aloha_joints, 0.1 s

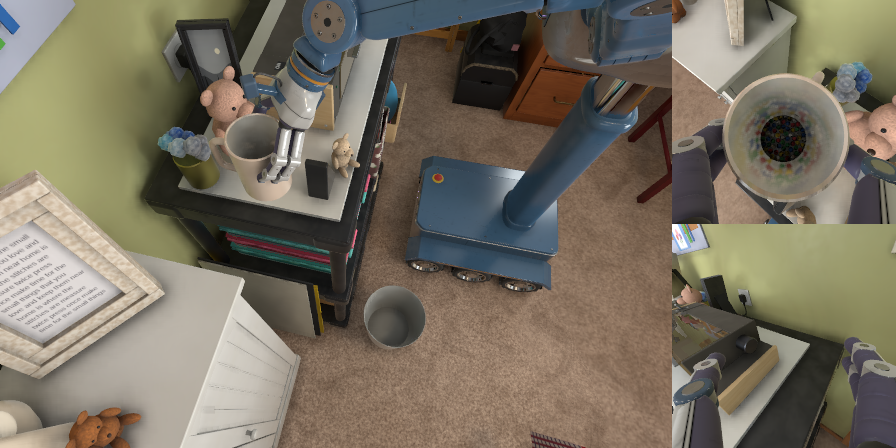R joints 152 43 116 98 -30 -71, 635 -235 1122, 76 57 -31, 59 -81 -4, 126, tips 0 -75 146, 12 74 147, -12 74 147. L joints 159 41 90 109 42 -37, 627 535 1145, 48 33 -81, 57 -82 0, 82, tips 0 51 146, 12 -48 146, -12 -48 146. Torso joints 759. Camera 416 863 1628, 12 -42 -90, -97 -24 -2
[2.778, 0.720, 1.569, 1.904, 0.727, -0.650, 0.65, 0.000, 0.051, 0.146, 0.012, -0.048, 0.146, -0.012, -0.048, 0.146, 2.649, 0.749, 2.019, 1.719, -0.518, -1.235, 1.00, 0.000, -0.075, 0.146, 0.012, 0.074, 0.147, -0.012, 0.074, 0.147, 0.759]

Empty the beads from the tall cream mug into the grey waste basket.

[2.785, 0.740, 1.532, 1.847, 0.821, -0.519, 0.53, 0.000, 0.017, 0.141, 0.012, -0.021, 0.144, -0.012, -0.020, 0.143, 2.644, 0.746, 2.015, 1.710, -0.524, -1.225, 1.00, 0.000, -0.075, 0.146, 0.012, 0.074, 0.147, -0.012, 0.074, 0.147, 0.760]
